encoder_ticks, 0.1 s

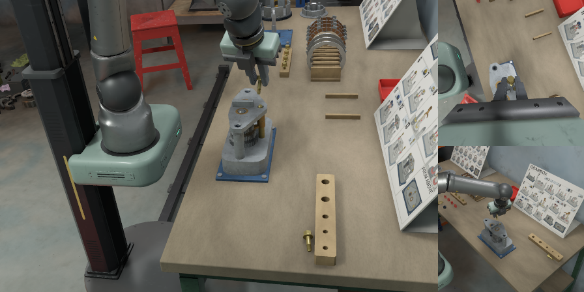R joints 50 5 21 105 22 78 -111, 424 -122 179, 9 40 -91, 97 -24 0, 16. Torso joints 342. Camera 550 -1071 638, -20 81 -55, 98 18 -9
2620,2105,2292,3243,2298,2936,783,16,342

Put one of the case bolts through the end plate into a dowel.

2649,2142,2289,3268,2397,3038,614,0,342
